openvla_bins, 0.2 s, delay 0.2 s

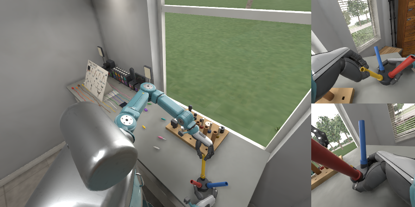R 254 434 772, 8 -33 94, 100 -1 -9, 60, tips 15 9 124, 24 85 125, 7 83 125. L 251 279 753, 3 97 23, -91 -7 41, 8, tips 16 -34 124, 24 -55 125, 6 -60 125. Base. Camera 863, -6 -76 -65

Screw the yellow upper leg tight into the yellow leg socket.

128 128 128 128 128 128 121 128 128 128 128 128 128 128 128 128 128 128 128 128 168 137 0 128 128 128 128 128 128 128 129 128 128 128 128
